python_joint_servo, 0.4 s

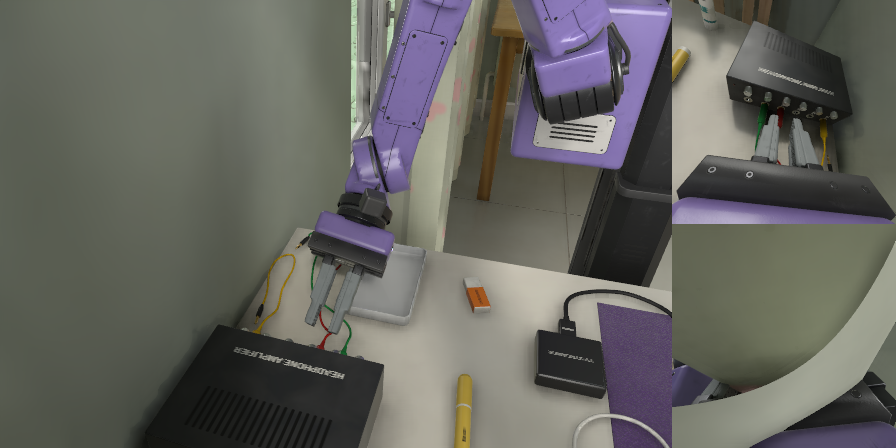R joints 139 41 81 133 120 21 10, 294 106 337, 10 91 -40, 98 -16 -12, 94. L joints 159 21 -30 139 -109 -58 11, 319 558 52, 13 79 -60, 98 -3 18, 19. Torso joints 641. Camera 165 997 524, 24 -78 -58, -96 -29 -1
right.servo_j([2.429, 0.724, 1.412, 2.317, 2.103, 0.362, 0.178])
right.gripper.move(0.094)
left.servo_j([2.773, 0.359, -0.525, 2.422, -1.905, -1.008, 0.192])
left.gripper.move(0.019)
torso.move(0.641)

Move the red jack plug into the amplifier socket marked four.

right.servo_j([2.430, 0.724, 1.411, 2.317, 2.103, 0.362, 0.180])
left.servo_j([2.728, 0.312, -0.543, 2.422, -1.944, -0.950, 0.236])
